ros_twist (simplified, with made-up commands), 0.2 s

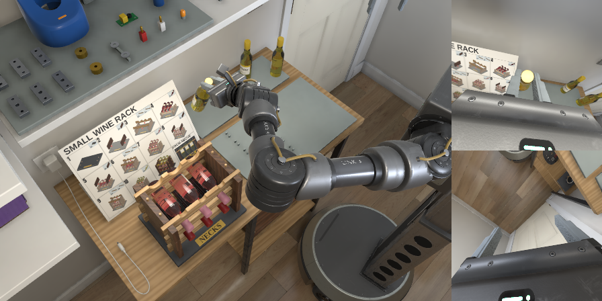R 432 -420 291, 0 0 -100, 68 74 0, 110. L 664 316 357, 89 -16 -44, -18 -98 0, 24. Base. Camera 135 903 1216, 34 -42 -84, -78 -62 0

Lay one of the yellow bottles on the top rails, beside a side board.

right_twist: {linear: {x: 0.000, y: 0.000, z: 0.000}, angular: {x: 0.00, y: 0.00, z: 0.00}}
right_gripper: {position: 0.110}
left_twist: {linear: {x: -0.096, y: 0.217, z: 0.029}, angular: {x: -0.06, y: -0.34, z: 0.00}}
left_gripper: {position: 0.000}
cmd_vel: {linear: {x: 0.000, y: 0.000}, angular: {z: 0.00}}
